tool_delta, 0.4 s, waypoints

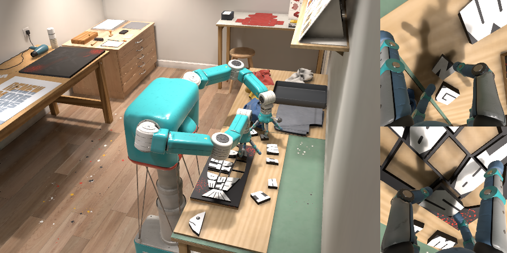R 226 1142 1532, 0 100 0, 36 0 93, 55, tips 0 -34 123, 88 0 115, 0 35 123, -90 0 114. L 373 1150 1722, 1 100 0, 3 0 -100, 47, tips 0 30 123, 93 0 111, 0 -30 123, -90 0 114. Base. Camera 1212, -2 54 84, 100 4 0

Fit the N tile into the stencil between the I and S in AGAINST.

R501500505501500500485t500504499i502500499m500494499r499500500 L500501514500500500501t500500500i503500497m500499500r496500496 B500500500
